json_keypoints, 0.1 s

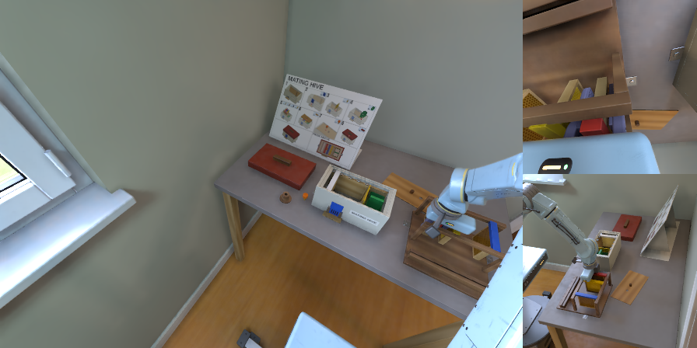R 576 -11 47, 1 0 -100, 0 100 0, 24. Base. Camera 8 228 640, 59 38 -72, 54 -84 0
{"arm": {"points": [575.3, -11.6, 166.5, 575.9, -33.3, 46.4, 575.9, 11.1, 46.6]}, "base": [0.0, 0.0, 0.000]}

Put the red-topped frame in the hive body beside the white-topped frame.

{"arm": {"points": [580.5, -9.9, 182.1, 581.5, -31.7, 62.1, 581.4, 12.7, 62.2]}}
